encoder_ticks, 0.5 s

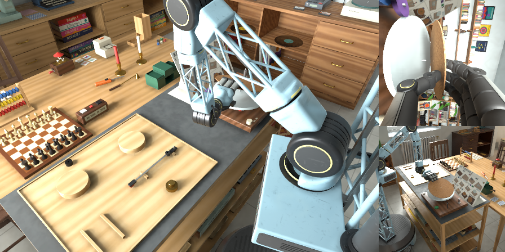R joints 14 50 -15 134 76 -74 6, 377 -474 1010, -20 -98 -9, -2 -8 100, 0, tips 0 -12 173, 30 8 176, 0 8 177, -30 8 177. Torso joints 558. Base. Camera 215 576 1709, 26 -70 -67, -94 -33 -1
2208,2617,1874,3575,2914,1201,2114,0,0,-12,173,30,8,176,0,8,177,-30,8,177,558,0,0,2048

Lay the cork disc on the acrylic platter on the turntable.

2282,2503,1909,3592,2881,1415,2020,0,0,-1,168,30,-3,170,0,-3,172,-30,-3,172,558,0,0,2048
